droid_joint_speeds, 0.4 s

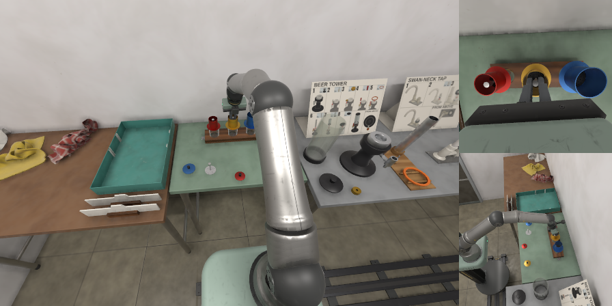R joints -2 49 4 68 -5 48 4, 746 55 143, 26 1 -97, 5 -100 0, 11. Torso joints 516. Base. Camera 9 143 724, 64 -6 -76, -9 -100 0

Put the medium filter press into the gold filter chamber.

[0.00, 0.00, 0.00, 0.00, 0.00, 0.00, 0.00, 0.76, 0.000, 0.000, 0.000, 0.000]
